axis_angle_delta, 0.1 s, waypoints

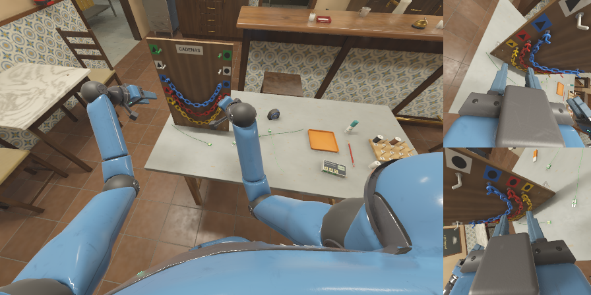R 626 -149 313, 83 4 -55, -43 -58 -69, 40. L 754 163 313, 59 -52 -62, -20 -84 51, 40. Base. Camera 100 -16 782, 56 -13 -82, -22 -98 0

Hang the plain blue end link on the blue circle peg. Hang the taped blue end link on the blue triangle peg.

right position: -1.3 -0.3 -0.4; rotation: 0.80 0.60 0.01 0.8
left position: -0.7 1.1 -0.5; rotation: -0.07 0.40 0.91 0.6
base: 0.0 0.0 0.0
